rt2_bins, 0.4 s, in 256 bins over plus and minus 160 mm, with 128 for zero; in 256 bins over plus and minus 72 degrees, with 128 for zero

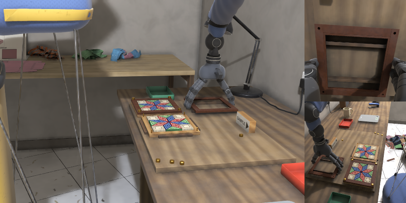R 729 218 39, 0 0 -100, -99 16 0, 152, tips 0 -101 171, 15 99 173, -15 99 173. Camera 3 -1044 497, 33 89 -30, 94 -34 3

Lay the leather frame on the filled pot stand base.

0 108 115 149 128 128 128 0 128 128 128 128 128 128 128 128 128
